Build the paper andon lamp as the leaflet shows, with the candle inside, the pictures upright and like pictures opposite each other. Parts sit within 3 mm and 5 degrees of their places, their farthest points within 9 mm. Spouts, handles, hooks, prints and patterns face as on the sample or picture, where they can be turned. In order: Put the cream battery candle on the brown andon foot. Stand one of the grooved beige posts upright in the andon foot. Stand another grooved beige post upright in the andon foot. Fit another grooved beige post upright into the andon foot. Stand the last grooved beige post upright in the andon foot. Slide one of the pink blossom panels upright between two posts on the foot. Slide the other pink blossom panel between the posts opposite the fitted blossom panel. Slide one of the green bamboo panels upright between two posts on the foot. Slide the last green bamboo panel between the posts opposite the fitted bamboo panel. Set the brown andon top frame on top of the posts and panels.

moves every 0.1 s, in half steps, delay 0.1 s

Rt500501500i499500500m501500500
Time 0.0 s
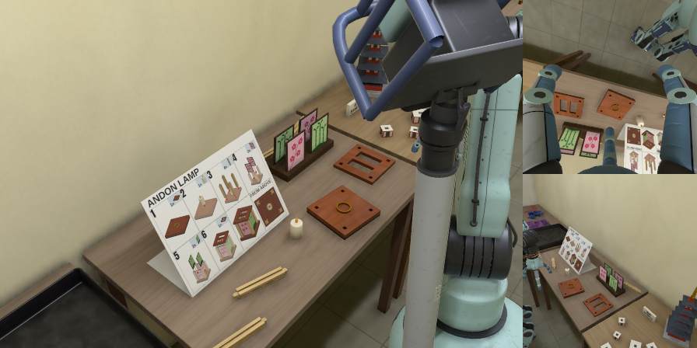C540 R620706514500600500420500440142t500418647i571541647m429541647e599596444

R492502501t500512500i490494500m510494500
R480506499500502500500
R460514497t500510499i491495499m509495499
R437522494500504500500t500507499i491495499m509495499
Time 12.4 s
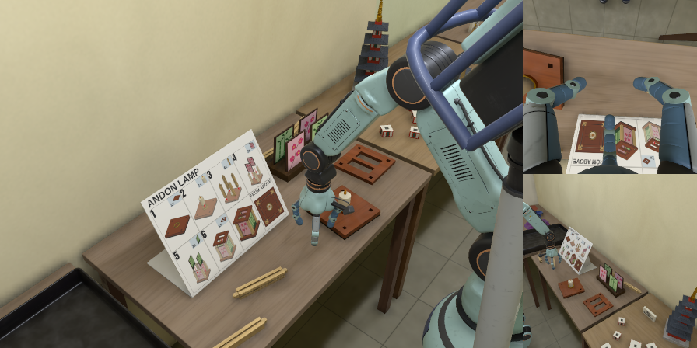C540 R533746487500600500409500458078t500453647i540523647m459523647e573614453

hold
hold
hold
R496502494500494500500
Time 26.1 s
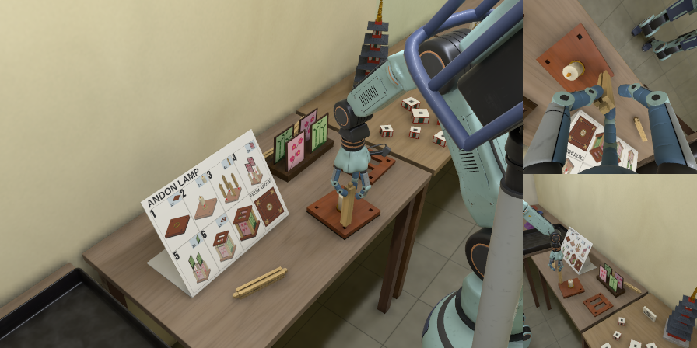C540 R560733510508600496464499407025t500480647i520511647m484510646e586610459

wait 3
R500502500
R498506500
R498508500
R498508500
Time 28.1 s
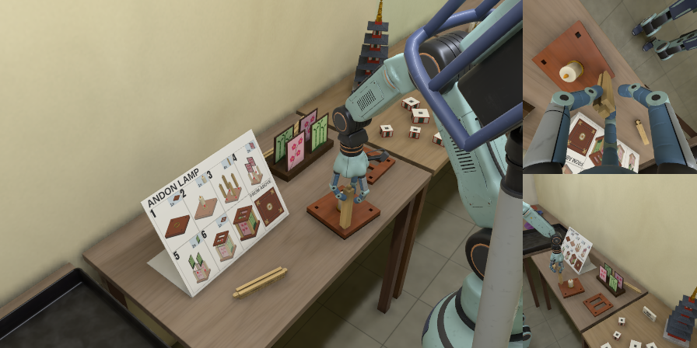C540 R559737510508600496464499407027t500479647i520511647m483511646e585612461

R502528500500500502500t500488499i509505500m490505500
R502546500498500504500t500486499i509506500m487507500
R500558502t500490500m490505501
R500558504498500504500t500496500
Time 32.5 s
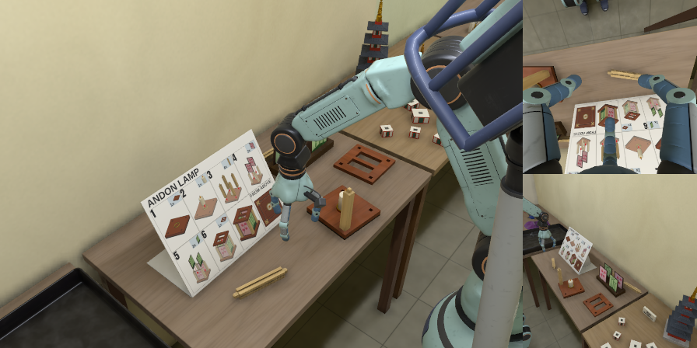C540 R513720462502600499400502492092t500446647i547527647m453527647e573606436

R442580440502556502500
R463606460500548502500
R481618483500538502500
R494622496500530502500
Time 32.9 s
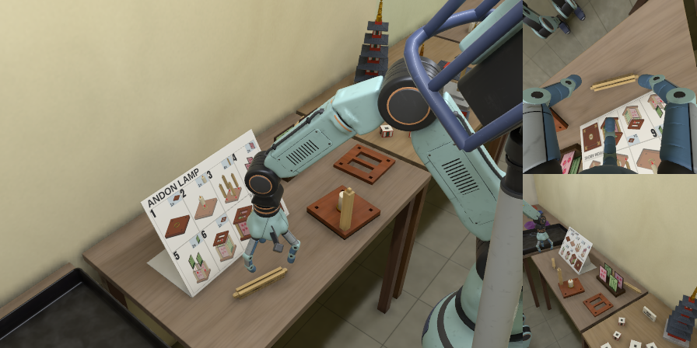C540 R502739451502600500405502532092t500446647i547527647m453527647e558617436

R500602500500522504500
R502578500500516502500
R502552500500508502500
R500532502
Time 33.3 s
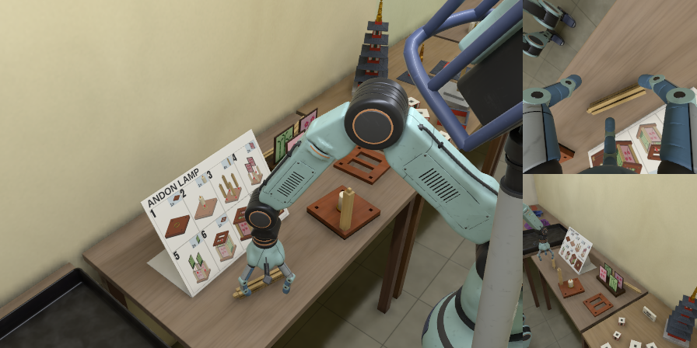C540 R501759450501600500411501546092t500446647i547527647m453527647e550627439

R500514502
R502504500500500500500
hold
hold
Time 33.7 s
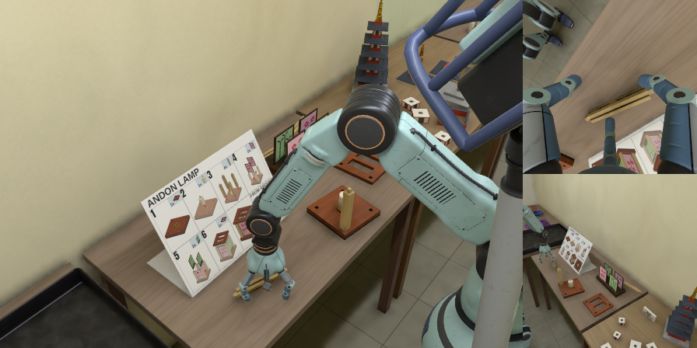C540 R502762451501600500411501546092t500446647i547527647m453527647e549628439

hold
R486502503t500512500i490494500m510494500
R470506504
R444510508t500512500i490494500m510494500
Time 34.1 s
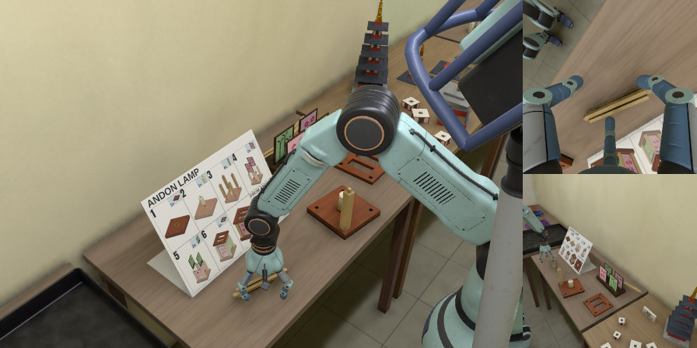C540 R499762451501600500411501546076t500455647i540523647m460523647e548630439

R424516509t500512500i489494500m510494500
R426528509t500512500i489494500m511494500
R442538508t500512500i489494500m511494500
R470536504t500512500i489494500m511493500
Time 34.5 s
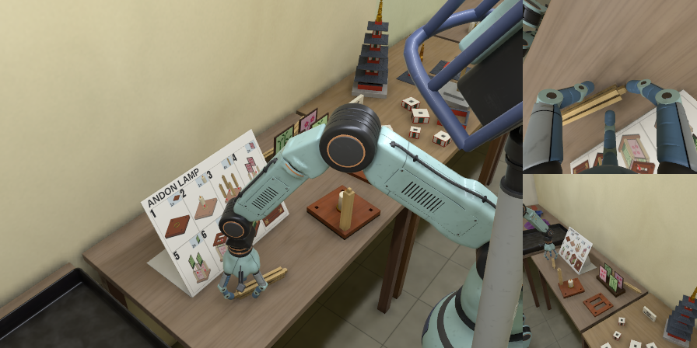C540 R484768453501600500411501546048t500469647i528516647m472517647e540641440

R490528501t500512500i489494500m511493500
R500516500t500502499i497498499m503498499
Rt500504499i494497498m506497498
Ri498499499m502499499
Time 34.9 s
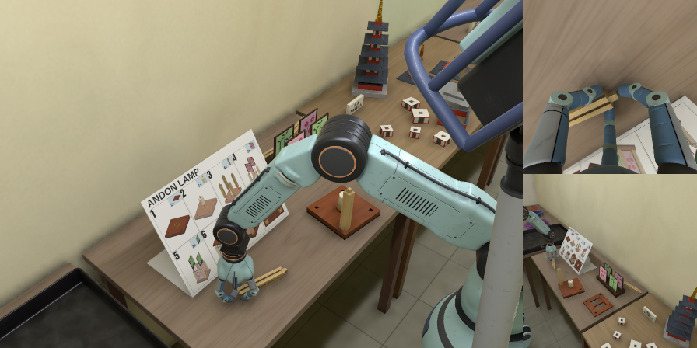C540 R482772453501600500411501546030t500478646i520511646m480512646e538645440

Rt500505499i495497499m505497499
R500500500
hold
Ri498499499
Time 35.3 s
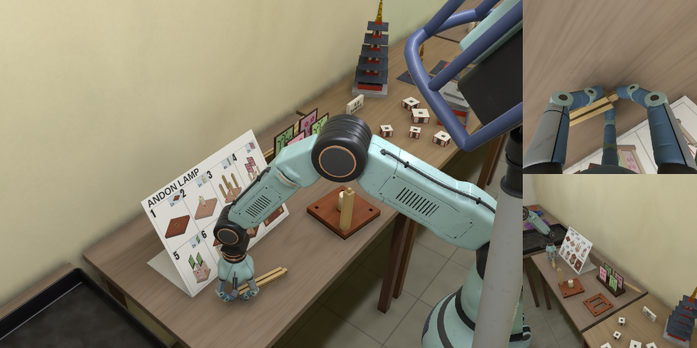C540 R482772453501600500411500546024t500480646i517510646m482511646e538645440

hold
hold
R502492500i499500500m502498499
R502482502t500502500
R506466506t500501500
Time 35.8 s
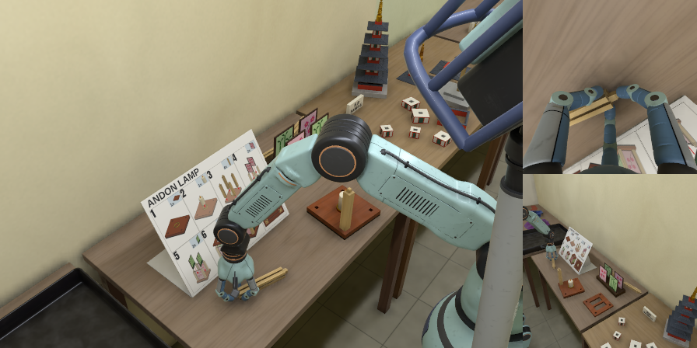C540 R483771453501600500411500546024t500480646i517510646m482511646e539643440

R511450507
R519438513i500499500m501498499
R527432518
R536430524
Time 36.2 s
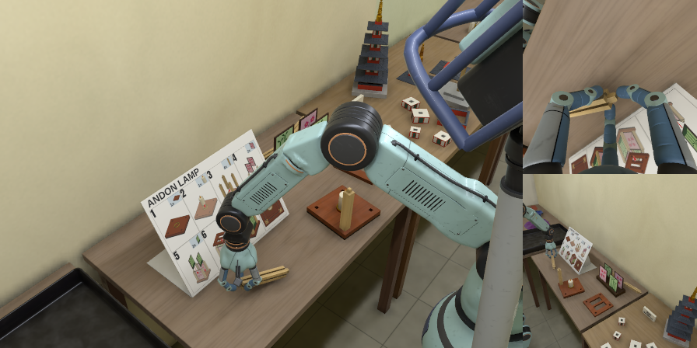C540 R486759456500600500411500546025t500480647i517510646m482511646e545633440

R544432529
R550442533
R555448536
R557454536
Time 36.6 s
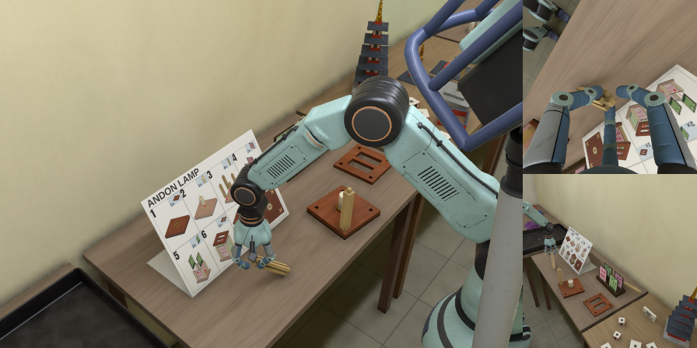C540 R496745462500600500411500546025t500480647i517509646m482511646e556621442

R557456536
R548460531
R536464524
R523474516
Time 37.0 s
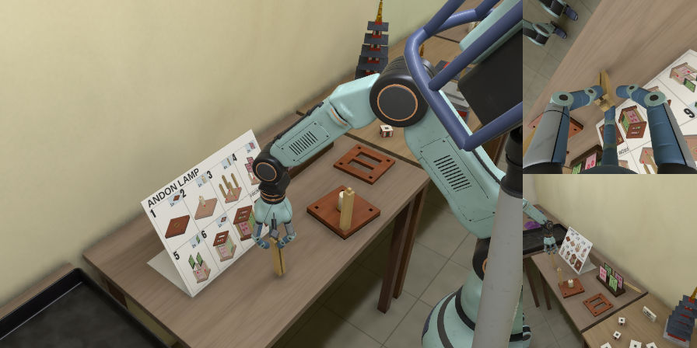C540 R508736469500600500411500546025t500480647i517509646m482511646e566613443

R515482511
hold
R500498500
hold
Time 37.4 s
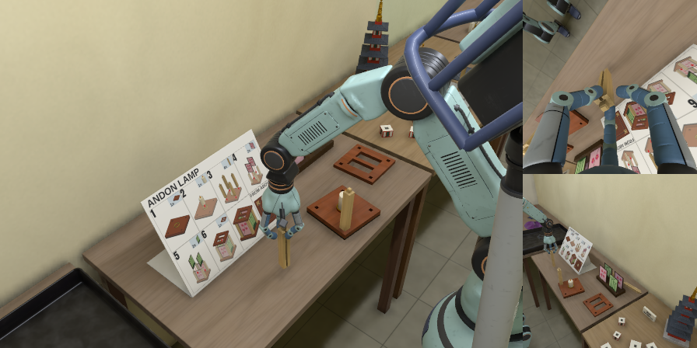C540 R510733471500600500411500546025t500480647i517509646m482511646e568612443

R500500500
R500498500t500503499i498500499m503498499
R500486500500502500500i498499499
R500468500500506500500t500504499i498499499m503497499
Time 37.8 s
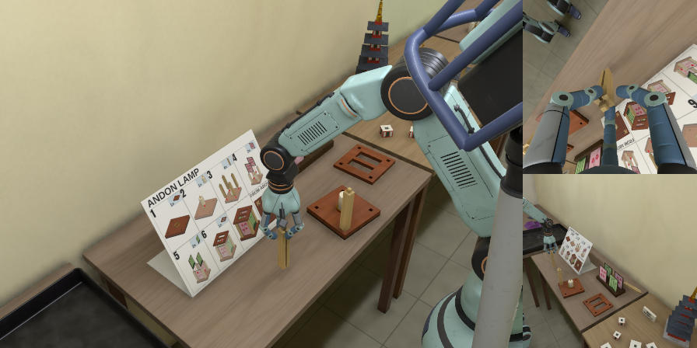C540 R510732471501600500411501546024t500480647i516509645m482511646e568612442

R500442500500516500500
R500416500500526500500
R502394500500536498500
R508384501500544498500
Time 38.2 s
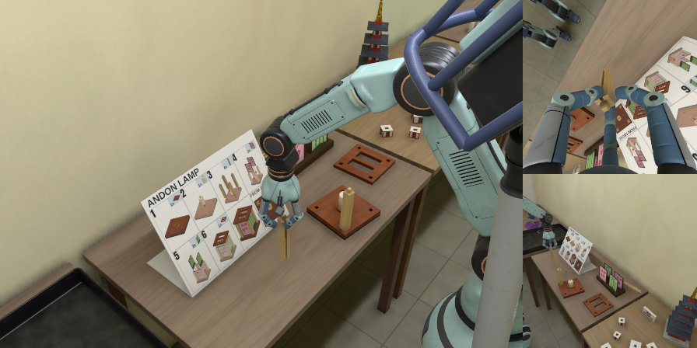C540 R510718471500600500419500559022t500481647i515509645m482511646e576606438

R526390504502554498500
R551406507502560498500i499499500m504495498
R573432509502562500500t500504498i497499499m505495497
R589454512502566500500t500505498i497498499m506494497
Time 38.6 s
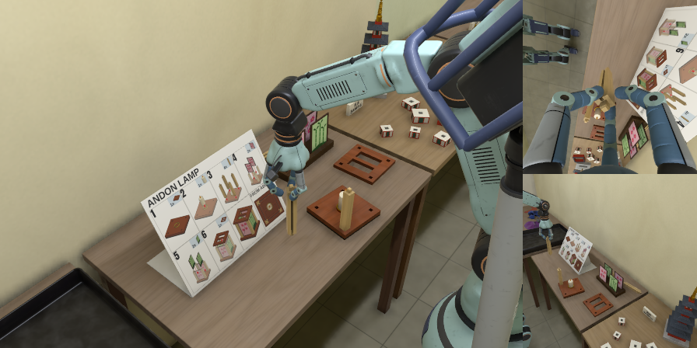C540 R518695472501600501450500587022t500481647i514508645m483511646e590598432

R599476513500564498500t500506498i497498499m506494497
R605488517500564498500
R606496525502566498500
R604500531502566498500
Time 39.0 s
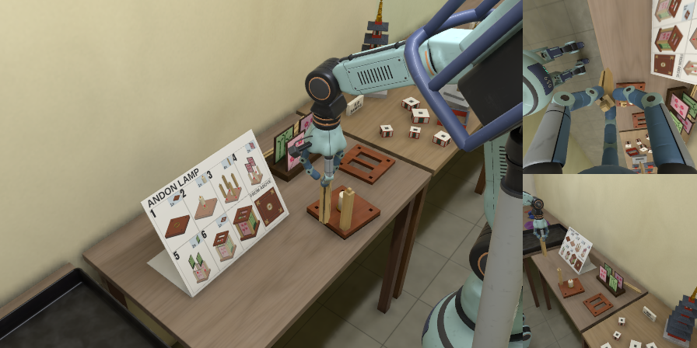C540 R541690476501600501499499600019t500482647i511506644m483511646e604593425

R595500542502564498500
R588500554504564498500
R575502565504564498500
R565502576504564498500
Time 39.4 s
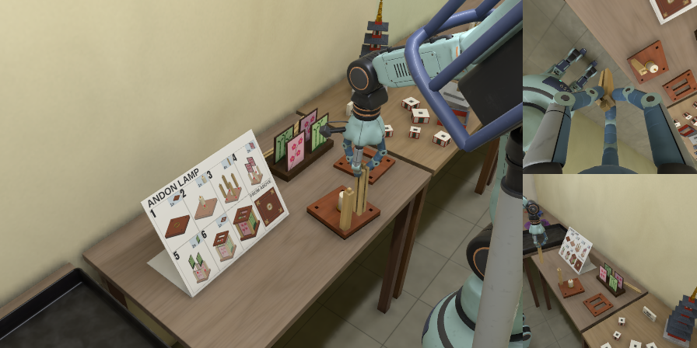C540 R561690485502600502546498589018t500482647i511506644m483511646e608593422

R557500592504566498500
R547502601504564500500
R540506608504564500500
R536512610504564500500
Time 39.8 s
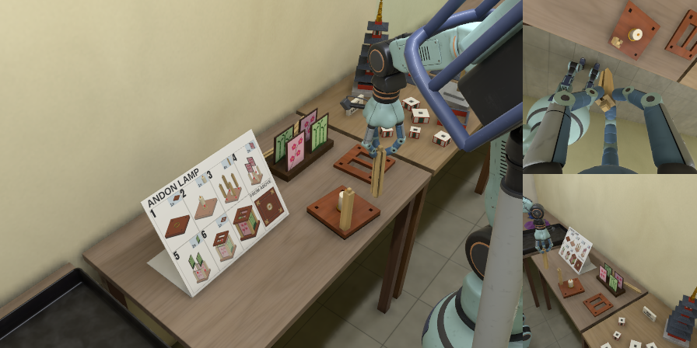C540 R573690505503600502583496555018t500482647i511506644m483511646e604595433

R531524604504564500500
R527540594506566500500
R521568577506564500500
R514592555506558500500
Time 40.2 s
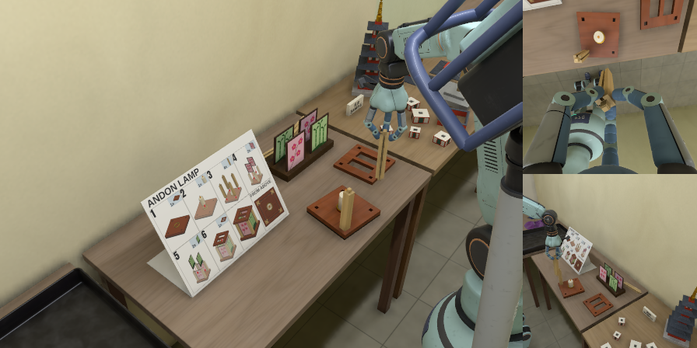C540 R580697526504600502600496508018t500482647i511506644m483511646e600601450

R508608532506552500500
R501616512504544500500
R498602502504532500500
R498580500502522500500
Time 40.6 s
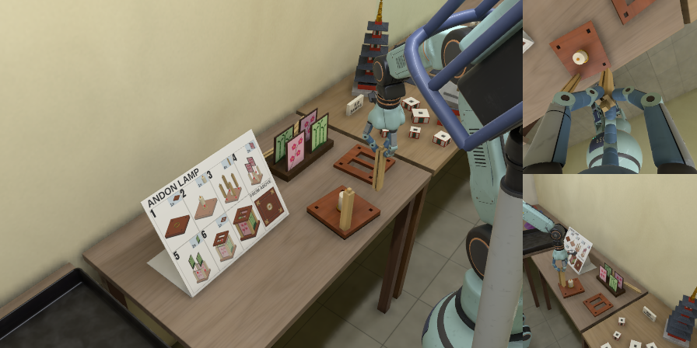C540 R582720532506600503596496471018t500482647i511506644m483511646e597609462

R500548500502512502500
R500526500t500505498i501501500m504494498
R500512498t500504498i502501501m503494499
R500504498500500500500t500503498i503502501m502495499
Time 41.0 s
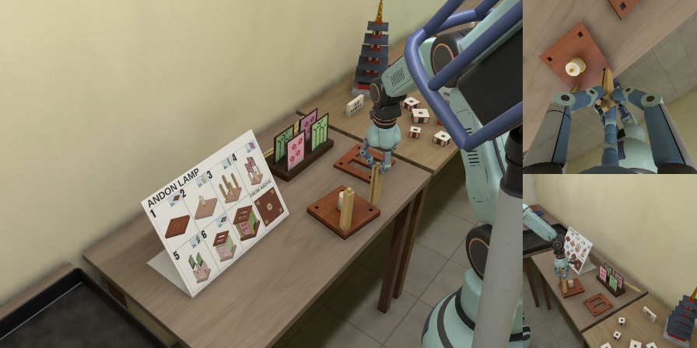C540 R582729532505600504593497464019t500482647i511506644m483511646e596611466

hold
hold
Ri504502502
Rm504495498
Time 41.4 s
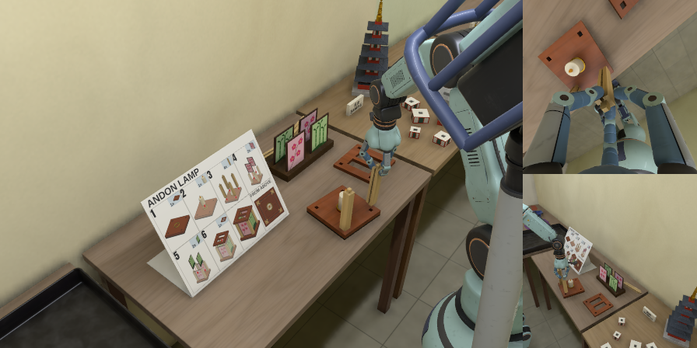C540 R582730532505600504593497464021t500481646i514508645m482511647e596611466

Ri503502501
Ri503502501
hold
hold
Ri501501500
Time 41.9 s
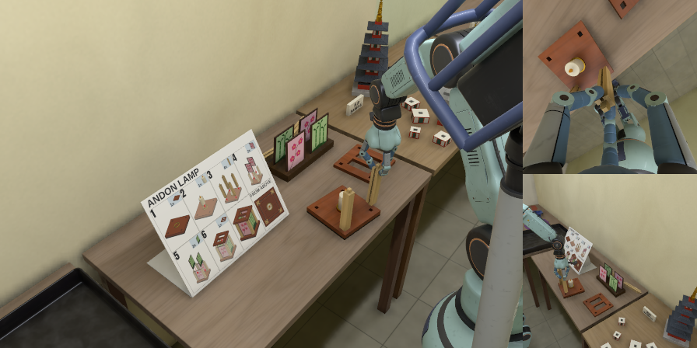C540 R582730532505600504593497464025t500481646i519511647m482511647e596611466

hold
hold
R500506502498500498500
R500510502494500498500
R498510502494498500500
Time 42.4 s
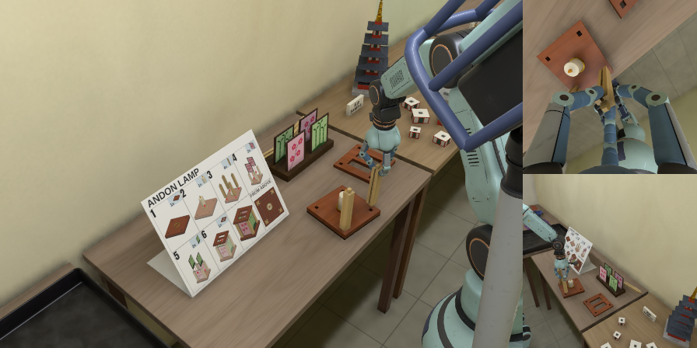C540 R582731532506600502593495464026t500481646i519511647m482511647e595612467

R500510502494498500500
hold
R500502500
hold
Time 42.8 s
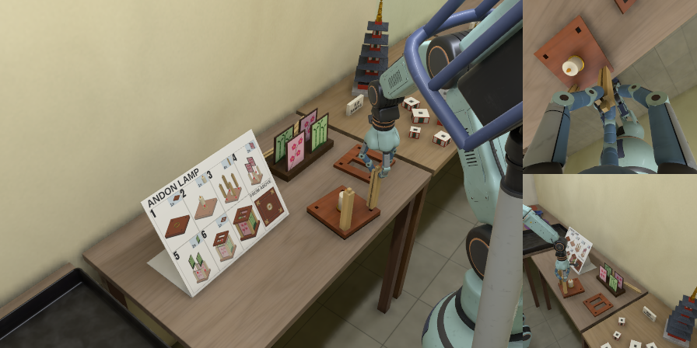C540 R582732532506600499593494465026t500481646i519511647m482511647e595614469

hold
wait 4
R500500498
R500502498
R500504498
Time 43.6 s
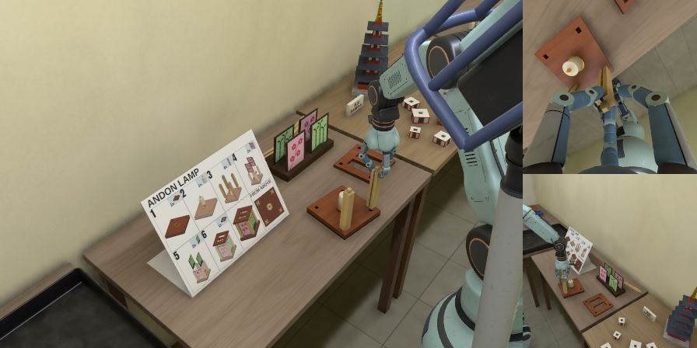C540 R582732532506600499593494465026t500481646i519511647m482511647e595614469

R500508500
R500508500
R500510500
R500510500
